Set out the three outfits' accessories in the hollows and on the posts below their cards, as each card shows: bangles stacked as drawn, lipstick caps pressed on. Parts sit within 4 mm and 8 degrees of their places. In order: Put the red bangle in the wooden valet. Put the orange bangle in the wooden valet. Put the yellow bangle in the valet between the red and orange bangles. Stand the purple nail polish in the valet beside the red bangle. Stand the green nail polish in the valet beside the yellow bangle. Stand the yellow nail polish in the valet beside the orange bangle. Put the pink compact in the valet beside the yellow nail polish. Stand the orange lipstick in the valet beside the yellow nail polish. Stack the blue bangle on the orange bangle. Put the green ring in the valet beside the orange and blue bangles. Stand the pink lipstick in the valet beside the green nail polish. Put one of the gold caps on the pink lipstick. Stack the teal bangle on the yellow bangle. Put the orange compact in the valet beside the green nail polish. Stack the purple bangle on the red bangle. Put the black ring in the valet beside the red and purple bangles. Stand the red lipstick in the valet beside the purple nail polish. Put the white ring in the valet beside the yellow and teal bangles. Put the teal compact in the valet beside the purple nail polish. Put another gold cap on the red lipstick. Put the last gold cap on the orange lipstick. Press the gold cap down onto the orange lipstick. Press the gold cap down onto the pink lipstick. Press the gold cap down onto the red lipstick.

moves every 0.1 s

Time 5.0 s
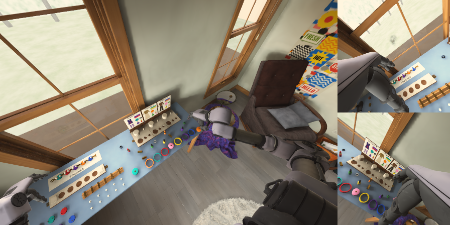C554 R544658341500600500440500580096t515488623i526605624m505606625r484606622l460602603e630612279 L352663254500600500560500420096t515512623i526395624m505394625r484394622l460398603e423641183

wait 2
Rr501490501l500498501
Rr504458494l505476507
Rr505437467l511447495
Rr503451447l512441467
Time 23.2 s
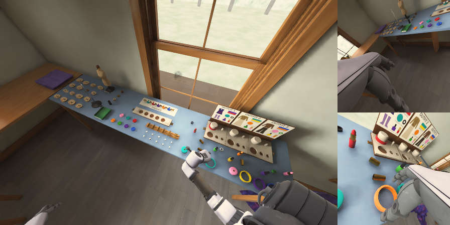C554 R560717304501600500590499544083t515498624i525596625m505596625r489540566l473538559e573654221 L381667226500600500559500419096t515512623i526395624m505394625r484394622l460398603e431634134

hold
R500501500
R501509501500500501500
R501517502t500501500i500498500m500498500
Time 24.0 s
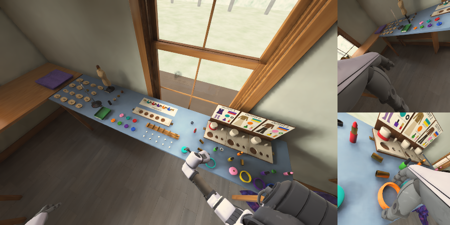C554 R560723305500600500590500544071t515503625i524589625m505590625r489540566l473538559e573655222 L381667226500600500559500419096t515512623i526395624m505394625r484394622l460398603e431634134

Rt500504500i500495500m500495500
R500500500t500504500i500495500m500495500
Rt500501500i500499500m500499500
Rt500505500i500498500m500498499
Rt500511500i500496500m500497499r500500497l500500498
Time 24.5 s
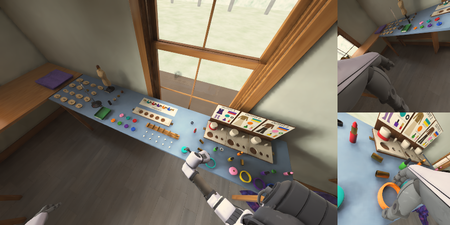C554 R560723305500600500590500544067t515505624i524587625m505587625r489540566l473538559e573655222 L381667226500600500559500419096t515512623i526395624m505394625r484394622l460398603e431634134

Rt500513500i500495500m500495499
Rr500500497l500500497
Rt501512500i499493500m500493500r500500497
R500498500l500500498
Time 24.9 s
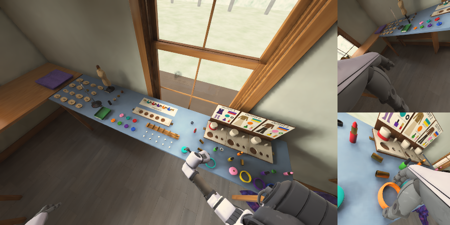C554 R560723305500600500590500544066t515506624i524586625m505587625r489540561l473538556e573655222 L381667226500600500559500419096t515512623i526395624m505394625r484394622l460398603e431634134

R499488502r500500497l500500498
R498478505
R494472512r500501497l500501498
R490472520
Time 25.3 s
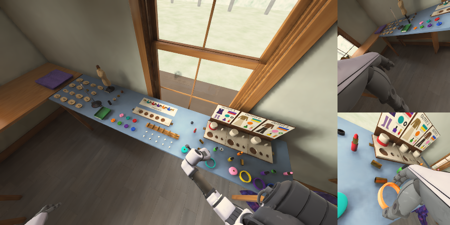C554 R559714308500600500590500544066t515506624i524586625m505586626r488540558l473538553e572655223 L381667226500600500559500419096t515512623i526395624m505394625r484394622l460398603e431634134

R484474531
R481480539r500501499l500501498
R478487546
R476492549
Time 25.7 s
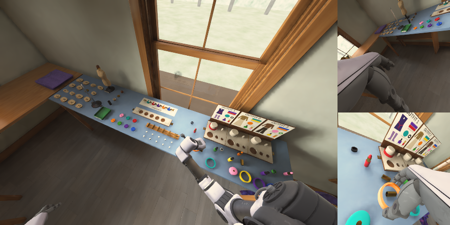C554 R551706325500600500590500544066t515506624i524586625m505586626r488542557l472539551e566657237 L381667226500600500559500419096t515512623i526395624m505394625r484394622l460398603e431634134

R474496551t502513500r500501499l500501499
R476498548
R482502537
R487506526
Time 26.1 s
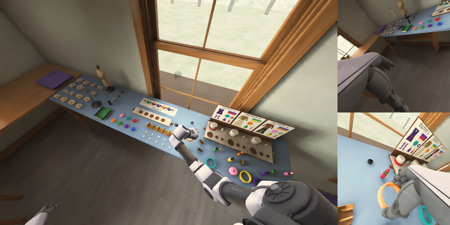C554 R542706342500600500590500544066t516506625i524586625m505586626r488542556l472540551e555655256 L381667226500600500559500419096t515512623i526395624m505394625r484394622l460398603e431634134

R493506512
R498502504
hold
hold
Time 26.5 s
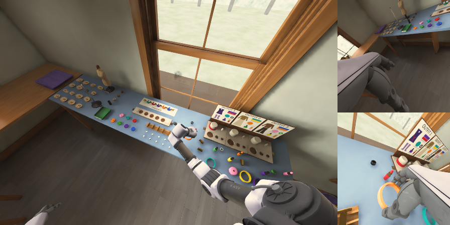C554 R541707344500600500590500544066t516506625i524586625m505586626r488542556l472540551e553654260 L381667226500600500559500419096t515512623i526395624m505394625r484394622l460398603e431634134

B500500499
B501498493
B503495483
Rt500513500r500501500 B504491470
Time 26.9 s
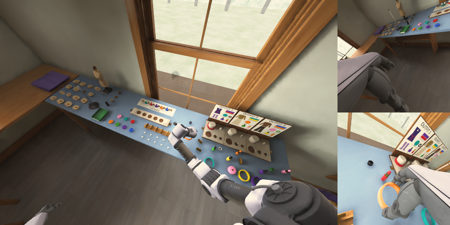C554 R542707344500600500590500543066t516506625i524586625m505586626r488542556l472540551e553654260 L381667228500600500558500419096t515512623i526395624m505394625r484394622l460398603e431634134

B506487456
B507484446
B508481437
B509479430
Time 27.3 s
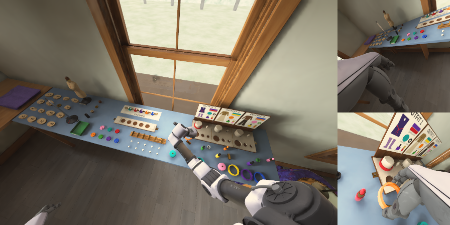C554 R544707346500600500591500541066t515506625i524586625m505586626r488543556l472540551e553654261 L381667233500600500557500418096t515512623i526395624m505394625r484394622l460398603e429634136

R501500500 B509477425
B510476420
B510476420
B510477422
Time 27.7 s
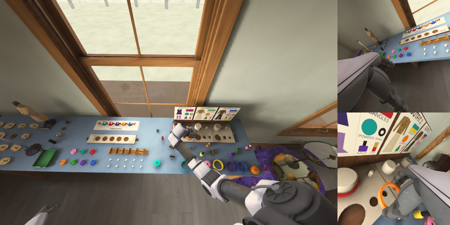C555 R546708345499600500590501543066t515506625i524586625m505586626r488543556l472540551e556655259 L385668228500600500558500419096t515512623i526395624m505394625r484394622l460398603e435635132

B509478425
B508480432
B507482439
B507485450
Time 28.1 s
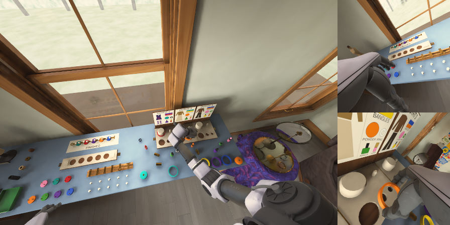C554 R543707347500600500591500543066t515506625i524586625m505586626r488543556l472540551e553654261 L382667231500600500558500418096t515512623i526395624m505394625r484394622l460398603e431634136

B505488461
B504492473
B502496485
hold
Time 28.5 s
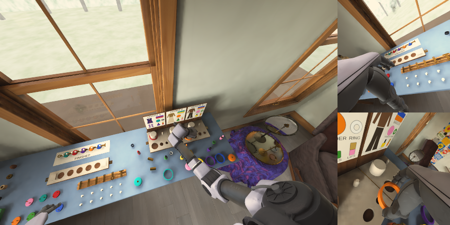C554 R541712345500600500590500543066t515506625i524586625m505586626r488543556l472540551e552659260 L379672228500600500558500419096t515512623i526395624m505394625r484394622l460398603e428639135

hold
hold
hold
R501499502
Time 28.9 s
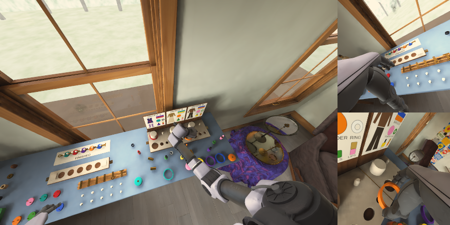C554 R540712345500600500590500543066t515506625i524586625m505586626r488543556l472540551e552659260 L379672228500600500558500419096t515512623i526395624m505394625r484394622l460398603e428639135

R503495508500498500500
R507491518500495500500
R513490532500491500500
R517493543500488500500
